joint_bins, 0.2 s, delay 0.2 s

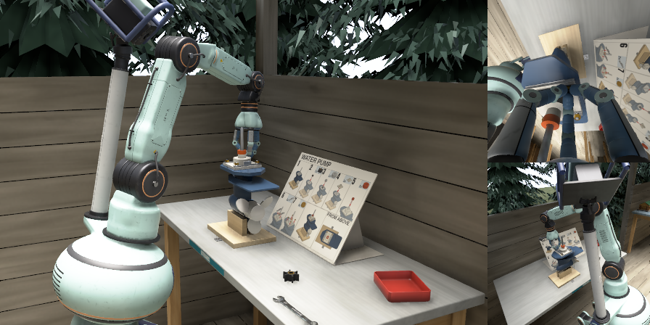R joints -22 4 96 -7 76 70, 382 131 999, -9 -9 -99, 70 -72 0, 4, tips 0 -11 146, 10 5 146, -8 3 144. Torso joints 141. Base. Camera -430 -1376 1313, 46 87 -20, 88 -47 0

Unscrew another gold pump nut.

129 127 129 129 128 44 0 128 127 129 129 130 129 128 125 128 128 128 128 128
